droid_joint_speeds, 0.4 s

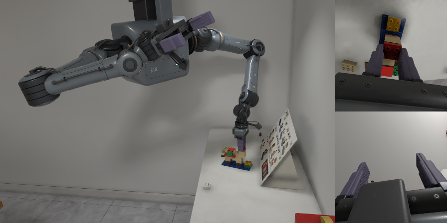R joints 69 68 -64 132 19 -60 85, 583 -264 808, 97 -3 23, 6 -93 -36, 94. L joints 44 72 -109 113 -31 -32 -44, 198 366 118, 0 0 -100, 38 -93 0, 31. Torso joints 611. Base. Camera 1076 -701 848, -78 53 -34, 59 80 -10

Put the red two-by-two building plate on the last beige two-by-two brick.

[0.00, 0.00, 0.00, 0.00, 0.00, 0.00, 0.00, 0.00, -0.02, -0.02, 0.00, -0.03, 0.02, 0.01, -0.01, 0.99, 0.000, 0.000, 0.000, 0.000]
